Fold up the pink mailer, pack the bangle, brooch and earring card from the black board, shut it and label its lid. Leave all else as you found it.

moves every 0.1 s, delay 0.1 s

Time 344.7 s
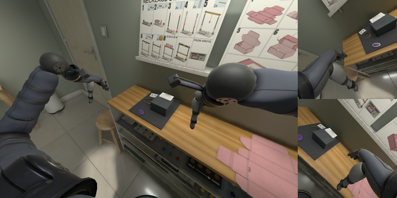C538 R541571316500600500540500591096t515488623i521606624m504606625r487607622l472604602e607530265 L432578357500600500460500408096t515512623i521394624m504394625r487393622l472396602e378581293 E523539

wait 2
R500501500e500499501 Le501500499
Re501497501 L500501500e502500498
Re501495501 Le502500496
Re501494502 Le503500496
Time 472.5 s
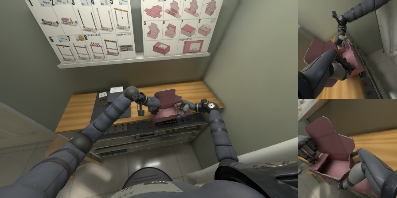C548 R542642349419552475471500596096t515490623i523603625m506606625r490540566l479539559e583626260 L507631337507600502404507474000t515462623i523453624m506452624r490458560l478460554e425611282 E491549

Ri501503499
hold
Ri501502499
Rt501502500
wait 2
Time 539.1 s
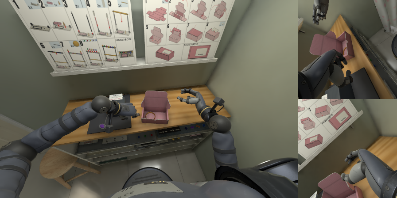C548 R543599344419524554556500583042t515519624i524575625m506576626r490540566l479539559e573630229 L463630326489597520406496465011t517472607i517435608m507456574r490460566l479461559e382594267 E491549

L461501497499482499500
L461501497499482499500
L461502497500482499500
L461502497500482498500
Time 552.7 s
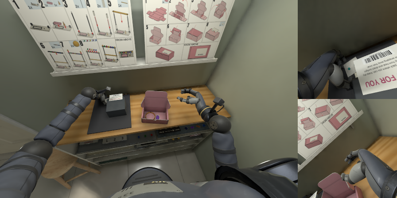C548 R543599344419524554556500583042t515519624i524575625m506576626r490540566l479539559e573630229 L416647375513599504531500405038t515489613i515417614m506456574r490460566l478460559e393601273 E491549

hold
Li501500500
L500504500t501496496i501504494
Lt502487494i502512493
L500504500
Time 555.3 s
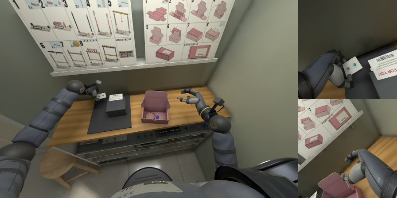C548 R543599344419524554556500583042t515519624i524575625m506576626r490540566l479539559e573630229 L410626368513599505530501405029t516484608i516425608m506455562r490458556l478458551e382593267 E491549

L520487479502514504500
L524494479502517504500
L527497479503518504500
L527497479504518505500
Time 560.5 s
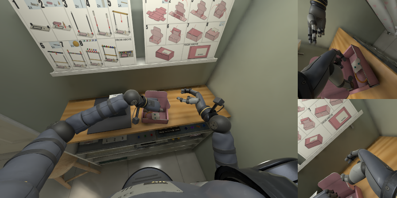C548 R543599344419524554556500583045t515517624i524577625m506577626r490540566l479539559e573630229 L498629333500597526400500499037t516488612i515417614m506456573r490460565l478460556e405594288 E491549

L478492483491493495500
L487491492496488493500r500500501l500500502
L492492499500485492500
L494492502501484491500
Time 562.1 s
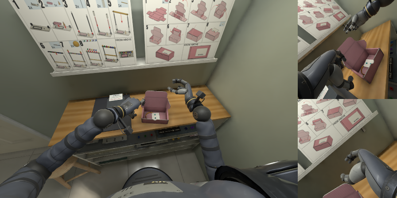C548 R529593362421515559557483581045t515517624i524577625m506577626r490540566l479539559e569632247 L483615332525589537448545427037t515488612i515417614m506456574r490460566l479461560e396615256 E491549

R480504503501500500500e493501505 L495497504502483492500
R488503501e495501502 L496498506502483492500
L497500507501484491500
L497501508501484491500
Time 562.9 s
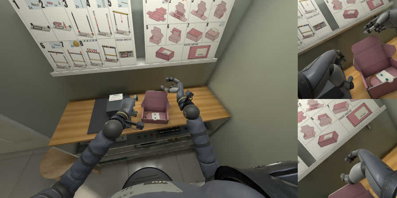C548 R522594364421514559557482580045t515517624i524577625m506577626r490540566l479539559e567633249 L480615338525580554502555417037t515488612i515417614m506456574r490460566l479461560e420630242 E491549

L498504506502485492500e520506495
L499502504501490495500e509502500
L500500502
hold
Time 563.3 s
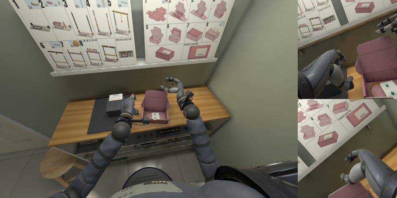C548 R522594364421514559557482580045t515517624i524577625m506577626r490540566l479539559e567633248 L480616341523577560522556420037t515488612i515417614m506456574r490460566l479461560e425632240 E491549

hold
hold
Lt500502503i500497504m500501505
Lt502509508i502490509m499495523
Lt502516510i505482510m499472544
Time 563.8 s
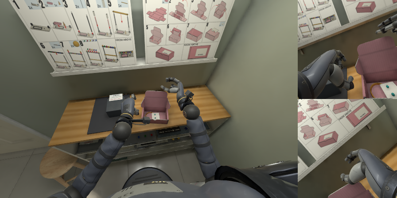C548 R522594364421514559557482580045t515517624i524577625m506577626r490540566l479539559e567633248 L480616341522577560522556420041t516491616i515413618m506457581r490460566l479461560e425632240 E491549

Lt499520508i505484507m500448545
Lt499515503i506489502m501447528
Lt500508500i505496500m501461508
Lt499503499i503498499m501481500
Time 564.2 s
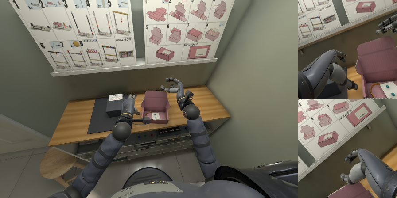C548 R522594364421514559557482580045t515517624i524577625m506577626r490540566l479539559e567633248 L480616341522577560522556420096t516511623i522396625m506402626r490460566l479461560e425632240 E491549

hold
Lt499501500i500499500
hold
hold
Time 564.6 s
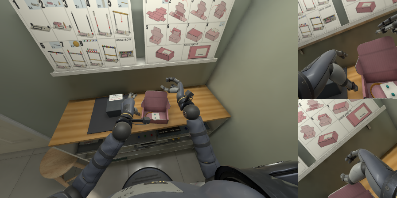C548 R522594364421514559557482580045t515517624i524577625m506577626r490540566l479539559e567633248 L480616341522577560522556420096t515513623i524394624m506394625r490460566l479461560e425632240 E491549

hold
R500500502 L508511505e496498506
R499501503500499500500 L514522509500499500500e498498508
R499507501501499500500 L510523507e501500502
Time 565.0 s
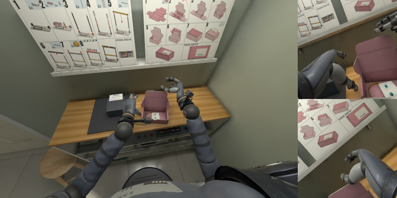C548 R522595364420514559556482581045t515517624i524577625m506577626r490540566l479539559e568632249 L483621343522577560522556420096t515512623i523394624m506393625r490460566l479461560e425631242 E491549

R500512494502500500500 L504517502
R499509475504500500500 L500509499
R497503459506500500500
R497504462509500499500 L500506501
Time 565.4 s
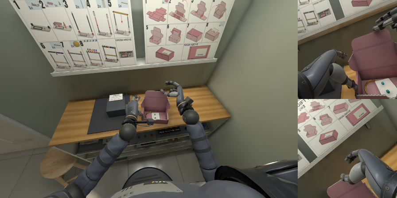C548 R521598355420510559556477579045t515517624i524577625m506577626r490541566l479539559e567632237 L483624344522577560523555420096t516510624i523394624m506393625r490460566l479461560e425631242 E491549

R498505472511500499500
R498507479511500499500 Lt498504499
R498509481511499500500
R498511483511499500500 Lt498504498
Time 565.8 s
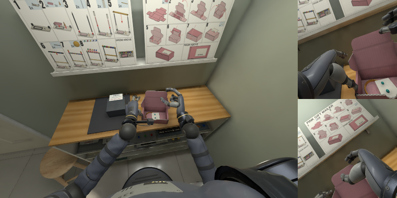C548 R520600343420502560556463575045t515517624i524577625m506577626r490541566l479539559e568630224 L484624344522577559523555420096t516510624i523394624m506393625r490460566l479461560e425631242 E491549

R499513486509500500500 Lt498505498
R499515490503500500500
R499517493497500500500 Lt497506498
R500519496491500500500
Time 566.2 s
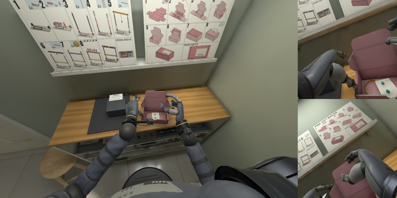C548 R520606338420498561556459572045t515517624i524577625m506577626r490541566l479539559e568628218 L484624344522577559523555420096t516510624i523394624m506393625r490460566l479461560e425631242 E491549

R500520500486500501500 Lt497506498
R500517503484500502500 Lt497506497
R500514504484500501500 Lt497507497
R501510504485500500500
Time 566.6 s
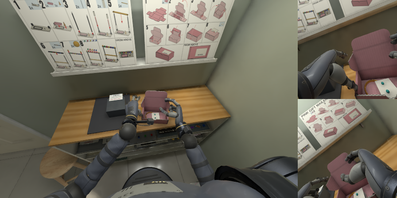C548 R520615339420512559556479580045t515517624i524577625m506577626r490540566l479539559e567628216 L484624344522577559523555420096t515511623i523394624m506393625r490460566l479461560e425631242 E491549

R501507505487500501500
R500506505488500501500
R500509505487500501500 Lt497507498
R499513505485500501500r500499500e500503509
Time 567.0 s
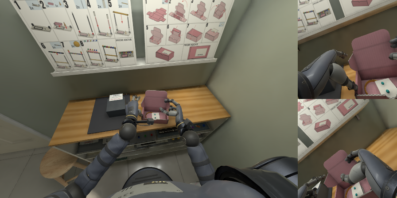C548 R520615340420519557557491582045t515517624i524577625m509578625r490541566l479539559e565629218 L484624344522577560523555420096t515511623i523394624m506393625r490460566l479461560e425631243 E491549

R498517506483499501500e505503513 Lt496508497
R498519506483499501500e506503513 Lt497508497
R500507505488500502500m498500499e507503514 Lt497508496
R500502504489500501500r500501500e512503517 Lt497508497
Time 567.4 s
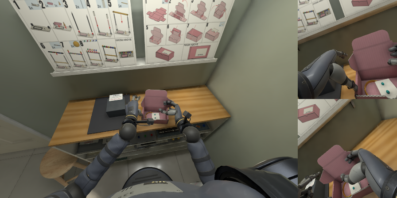C548 R519621341420530552556510582045t515517624i524577625m506577625r490540566l479539559e567630222 L484624344522577559523555420096t515511623i523394624m506393625r490460566l479461560e425631242 E491549

R500498506489500501500e514502523
R501497507490500501500m499501500e510502523
R501498506491500501500e505502520 Lt497509496
R500499504494500500500e502502513
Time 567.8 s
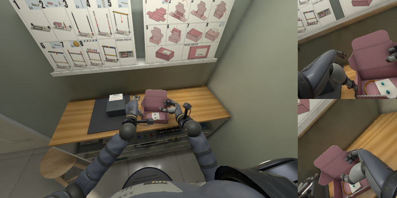C548 R520620343419536547556523580045t515517624i524577625m505576625r490541566l479539559e571631232 L483624344522577560523555420096t515511623i523394624m506393625r490460566l479461560e425631242 E491549

Rm500502501e500501505
R500500501 Lt497509496
Rm501503501
hold
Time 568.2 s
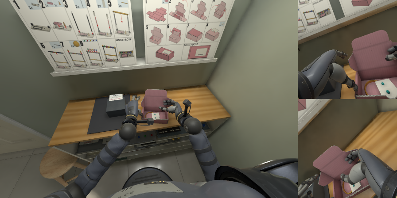C548 R520620343419537546556524579045t515517624i524577625m505577625r490541566l479539559e571631233 L484624344522577560523555420096t515512623i523394624m506393625r490460566l479461560e425631242 E491549

Rm502502500 Lt497509496
hold
Lt497509496
R500500501
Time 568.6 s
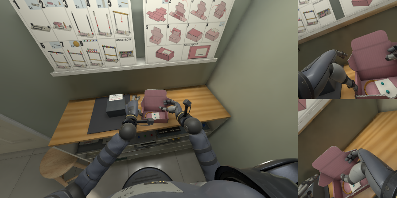C548 R520620343419537546556524579046t515517624i524577625m507578625r490541566l479539559e571631233 L484624344522577560523555420096t515512623i523394624m506393625r490460566l479461560e425631242 E491549

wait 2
R500501501r500496502
Lt497510496
Rr500496503
Rr500497504
Rr500497504
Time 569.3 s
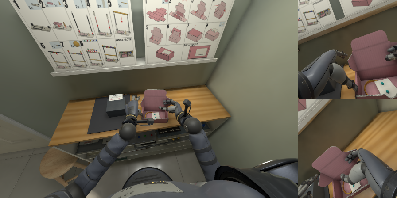C548 R520620344419537546556524579046t515517624i524577625m507578625r490536569l479539559e571631233 L484624344522577560523555420096t515512623i523394624m506393625r490460566l479461560e425631242 E491549

Rr500498504
Rr500498504
Rr500498505
Rr500498505
Rr500498505
Rr501499505
hold
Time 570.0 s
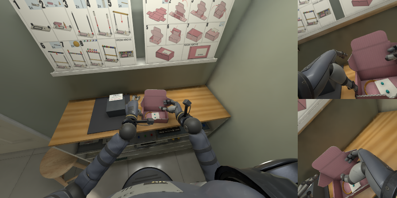C548 R520620344419537546556524579046t515517624i524577625m507578625r491531582l479539559e571631233 L484624344522577560523555420096t515512623i523394624m506393625r490460566l479461560e425631242 E491549

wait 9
Lt496509496
hold
hold
R507494494m499500500r499503492
R514487488r499509485 Lt497509496
R518480489503499500500
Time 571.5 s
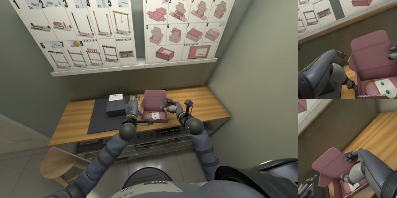C548 R524617340419537546556524579046t515517624i524577625m506578625r491536570l479539559e574630231 L484624344522577560523555420096t515512623i523394624m506393625r490460566l479461560e425631242 E491549

R519476495506499500500
R520470504509499500500r500501499
R519469510511499500500r500501499
R512480509
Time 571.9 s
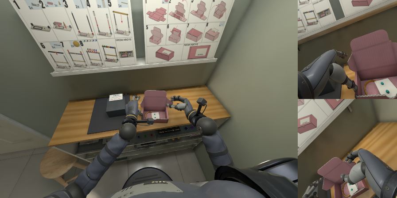C548 R532604342419531550555512583046t515517624i524577625m506578625r490540567l479539559e583627232 L484624344522577560523555420096t515512623i523394624m506393625r490460566l479461560e425631242 E491549

R504493504502500500500
R500499501501500500500
hold
hold
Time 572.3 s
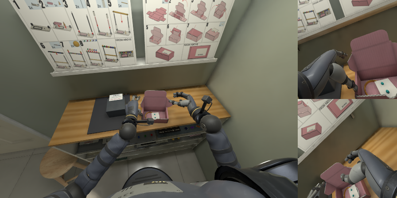C548 R532603342419530550555512583046t515517624i524577625m506578625r490540566l479539559e584627233 L484624344522577560523555420096t515512623i523394624m506393625r490460566l479461560e425631242 E491549

R513506514501498500500
R526513527502497500500
R528518531502497500500 Lt497508496
R521523528502497500500e526486513
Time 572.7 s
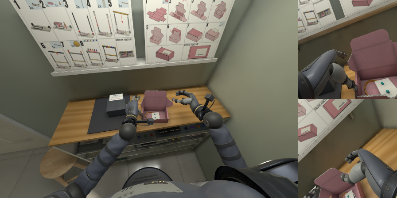C548 R540608351417529547552510585046t515517624i524577625m506578625r490540566l479539559e593623237 L483624344522577560523555420096t515512623i523394624m506393625r490460566l479461560e425631242 E491549

R508529520e514492508
R498533511501499500500e500500502
R491528501501499500500 Lt498509496
R488519492
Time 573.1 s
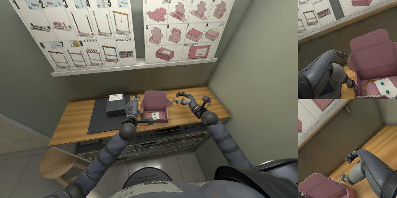C548 R541621356415528546549508587046t515517624i524577625m506578625r490540566l479539559e596621239 L484624344522577560523555420096t515513622i523394624m506393625r490460566l479461560e425631242 E491549

R485509486 Lt497508496
R481502483
R477499488 Lt498507497
R474499495
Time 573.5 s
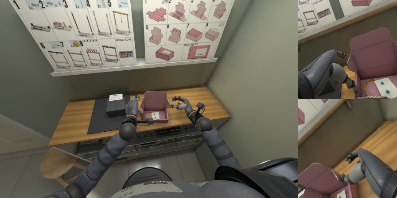C548 R532622350416528546550508587044t515519624i524577625m506578625r490540566l479539559e588625233 L483624344522577559523555420096t515514622i523394624m506393625r490460566l479461560e425631243 E491549

R474500503t500498501 Lt498505498
R476501509t500497501
R486501508
R497501502t500498500
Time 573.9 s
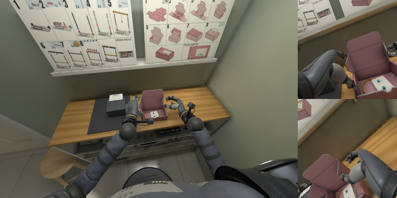C548 R524622352416528546549508587046t515517625i524577625m506578625r490540566l479539559e578630236 L484624344522577559523555420096t515514622i523394624m506393625r490460566l479461560e425631242 E491549

R511500495 Lt498505497
R522499491
R527497495
R527493502501500500500 Lt499505498
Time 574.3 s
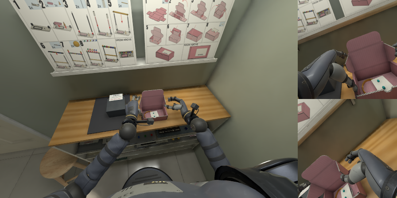C548 R533621350416528546549508587047t515515625i524577625m506578625r490540566l479539559e586626233 L483624344522577559523555420096t514513622i523394624m506393625r490460566l479461560e425631242 E491549

R520481508503500500500t500501500 Lt499504498
R512469512506500500500
R506460514510501500500 Lt499503498
R500457515512502500500 Lt499503498
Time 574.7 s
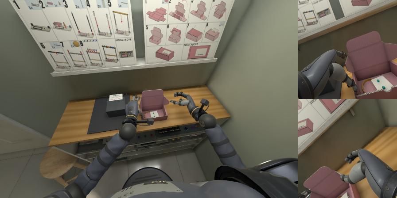C548 R538607355416523549550498586047t515516625i524577625m506578625r490540566l479539559e591624237 L483624344522577559523555420096t515512622i523394624m506393625r490460566l479461560e425631242 E491549

R491462517512502500500
R482470519512501500500
R474479520510501500500e472511525 Lt499505498
R469487518507501500500e467511523
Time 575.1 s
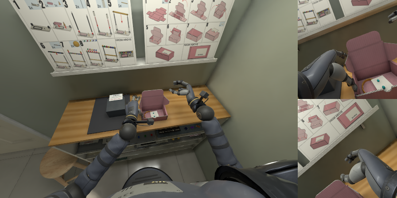C548 R531596362417515553551485584047t515516625i524577625m506578625r490540566l479539559e582628248 L484625344522577560523555420096t515512622i523394624m506393625r490460566l479461560e425631242 E491549

R469495511504501500500 Lt500505499
R474500504
R485501501
R495501501
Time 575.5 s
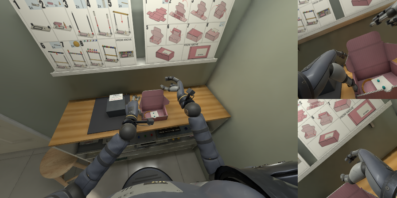C548 R520594365417514555552482583047t515516625i524577625m506578625r490540566l479539559e571632252 L484624344522577559523555420096t515512622i523394624m506393625r490460566l479461560e425631242 E491549

Lt499503498
Lt499503498
hold
hold
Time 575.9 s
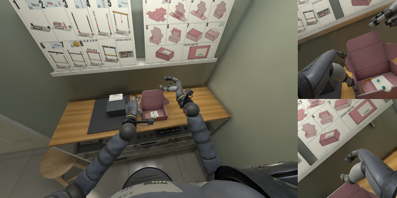C548 R520594365417514555552482583047t515516625i524577625m506578625r490540566l479539559e570632252 L483624344522577559523555420096t515512622i523394624m506393625r490460566l479461560e425631242 E491549

R501501500
hold
R500501500
hold
hold
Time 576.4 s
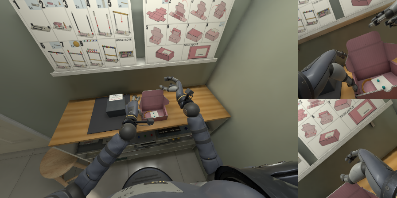C548 R520594365417514555552482583047t515516625i524577625m506578625r490540566l479539559e570632252 L483624344522577559523555420096t515512622i523394624m506393625r490460566l479461560e425631242 E491549

hold
R496500505500493500500
R492500509500488500500 L500505500
R494503509500489500500
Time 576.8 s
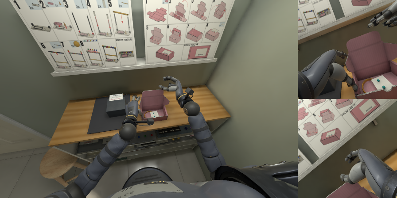C548 R518594367413513547545482588047t515516625i524577625m506578625r490540566l479539559e578629257 L484624344522577560523555420096t515512622i523394624m506393625r490460566l479461560e425631242 E491549

R496507506500492500500 L500506500
R498509501501496500500
R500509499
R500506499501500500500
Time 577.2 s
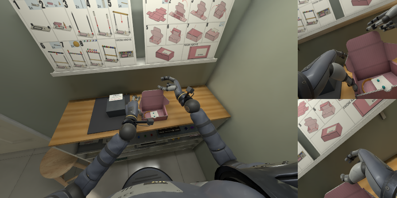C548 R517598367410513541538481591047t515516625i524577625m506578625r490540566l479539559e585626259 L483625344522577559523555420096t516512622i523394624m506393625r490460566l479461560e425631242 E491549

R500502499
R501501494501500500500
R502500488502500500500
R503500484503500500500
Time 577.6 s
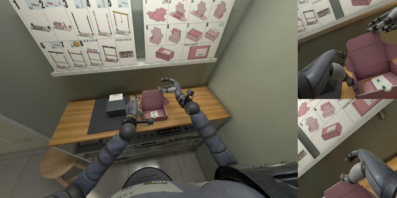C548 R517598364410512541538479590046t515517625i524577625m506578625r490540566l479539559e586626256 L483625344522577559523555420096t516512622i523394624m506393625r490460566l479461560e425631242 E491549

R503501483504500501500 Lt498504498
R502502483505500501500
R502503483507500501500
R503503483507500501500 Lt498505498
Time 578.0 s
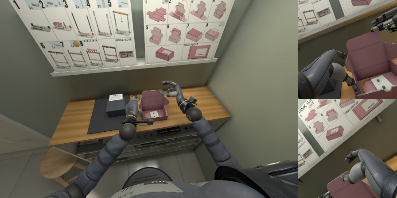C548 R518598357410508542539472588046t515517625i524577625m506578625r490540566l479539559e587626248 L483625344522577559523555420096t516512622i523394624m506393625r490460566l479461560e425631242 E491549

R503504484507500501500
R502506485508500501500
R501507487508500501500
R501505492505499501500
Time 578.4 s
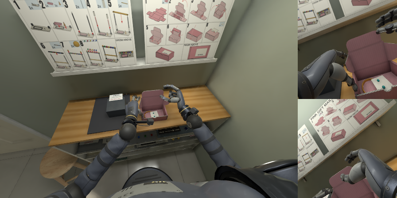C548 R519600350410502543539463584046t515517625i524577625m506578625r490540566l479539559e590625241 L483625344522577559523555420096t515512622i523394624m506393625r490460566l479461560e425631242 E491549

hold
hold
hold
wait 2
R500500502
